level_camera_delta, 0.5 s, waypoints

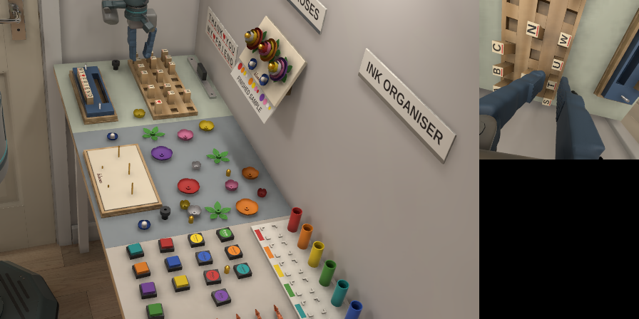R -200 966 1689, 1 100 0, -93 0 -36, 26. Base. Camera 1886, 8 62 78, 99 -13 0

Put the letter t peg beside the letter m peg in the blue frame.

R503528501 B500500500
